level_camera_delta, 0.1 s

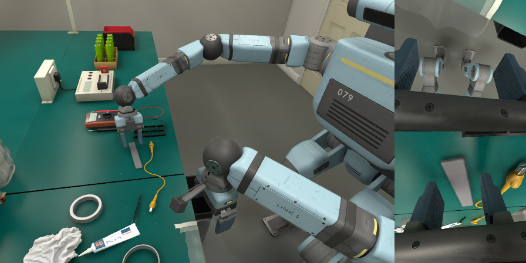R -199 637 711, 14 93 -34, 92 0 38, 47. L 73 509 346, 0 100 0, -44 0 90, 94. Camera 670, 5 63 78, 100 -7 0

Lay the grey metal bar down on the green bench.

R506463503500500500500 L500500500
